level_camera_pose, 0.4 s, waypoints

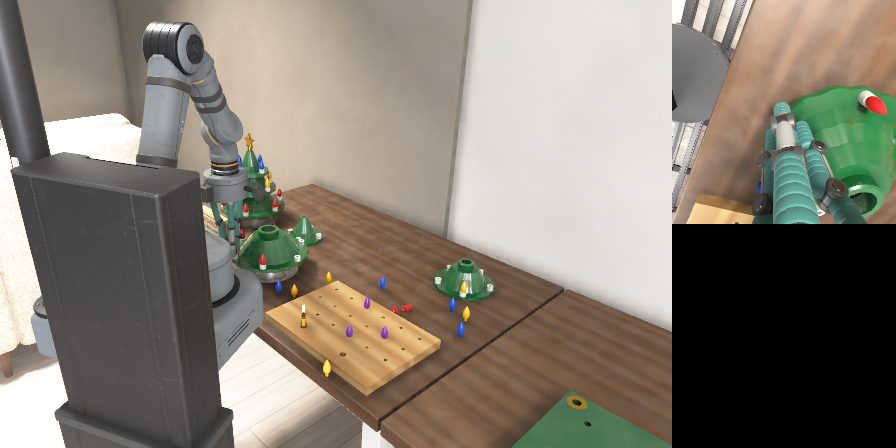R -248 589 1156, 0 100 0, -35 0 94, 17. Base. Camera 664, 1 41 91, 100 -1 0
R438647539500600500465500594017 B500500500

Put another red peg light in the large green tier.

R438647539500600500465500594029
